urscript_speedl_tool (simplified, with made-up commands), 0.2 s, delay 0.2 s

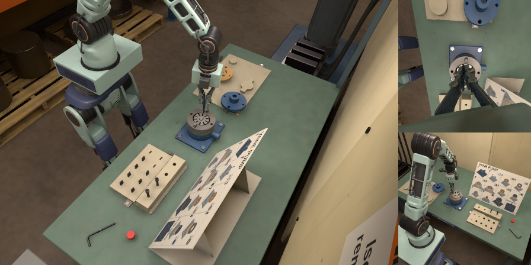R 56 792 767, 0 100 0, 97 0 -24, 3. Base. Camera 924, 3 78 62, 100 -4 0

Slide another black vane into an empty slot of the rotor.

speedl(in_tool([0.004, -0.004, 0.042, 0.00, 0.00, 0.00]), a=5)
rq_move(255)
set_base([0.000, 0.000, 0.00])
